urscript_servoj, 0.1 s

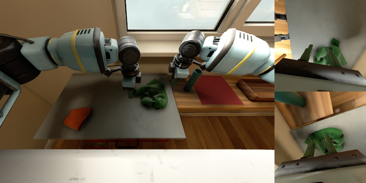R joints 115 40 -90 100 84 -87 -24, 538 -192 286, 13 -1 -99, -99 9 -13, 36. L joints 120 18 -96 97 96 -85 -15, 467 29 284, -1 0 -100, 100 -8 -1, 50. Torso joints 429. Base. Head 0 52. Camera 177 0 653, 62 0 -79, 0 -100 0
servoj([2.0050, 0.6953, -1.5636, 1.7469, 1.4604, -1.5269, -0.4251]) # right
rq_move(173) # right
servoj([2.0968, 0.3076, -1.6738, 1.6993, 1.6687, -1.4899, -0.2689]) # left
rq_move(138) # left
set_torso([0.429])
set_base([0.000, 0.000, 0.0000])
set_head([0.0006, 0.9068])

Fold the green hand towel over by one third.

servoj([2.0077, 0.6310, -1.6034, 1.7148, 1.3628, -1.5202, -0.5683]) # right
servoj([2.0549, 0.3474, -1.6655, 1.6776, 1.6527, -1.4462, -0.3902]) # left
rq_move(176) # left
set_head([0.0022, 0.9080])
